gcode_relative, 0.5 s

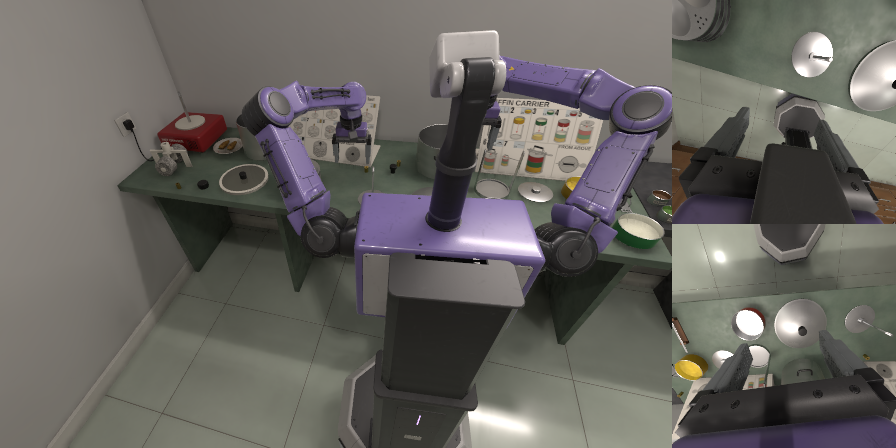R 475 -121 331, 0 0 -100, 0 100 0, 94. L 503 241 249, 0 0 -100, 0 -100 0, 94. Base. Camera -454 105 871, 71 16 -69, 16 -99 -6

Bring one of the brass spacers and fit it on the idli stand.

M100 (base) 6.4 0.1 1.7
